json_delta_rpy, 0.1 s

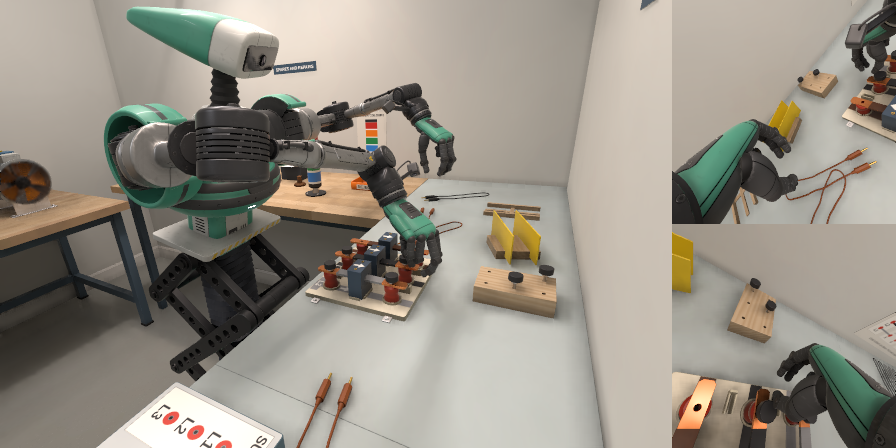R 514 11 868, -4 0 -100, 93 -35 -4, 22, tips 17 34 123, 23 71 125, 7 71 125, -10 40 66, -22 39 60. L 463 332 992, 0 0 -100, -94 34 0, 32, tips 15 -24 125, 23 -70 125, 6 -70 125, -10 -40 66, -22 -39 59. Base. Camera 701 -630 1216, -47 81 -36, 88 48 -6

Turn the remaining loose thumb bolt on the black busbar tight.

{"right": {"position": {"x": -5.3, "y": 3.2, "z": -0.3}, "grip": 0.32, "thumb": {"thumb_x": -0.5, "thumb_y": -2.0, "thumb_z": -0.1}}, "left": {"grip": 0.32}}
